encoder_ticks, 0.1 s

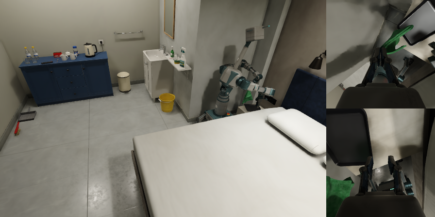R joints 92 21 -111 80 78 -63 88, 541 -96 474, -2 -3 -100, -39 -92 4, 40. L joints 116 13 -107 99 92 -101 104, 491 85 707, 0 47 -88, 34 -83 -44, 2. Torso joints 132. Base. Camera -1431 -1812 1956, 25 79 -57, 95 -30 0
3095,2282,780,2960,2937,1328,3052,40,3362,2200,827,3177,3092,895,3233,2,132,0,0,2048

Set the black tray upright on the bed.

3065,2237,786,2883,2935,1339,3038,40,3362,2200,827,3177,3092,895,3233,0,132,0,0,2048
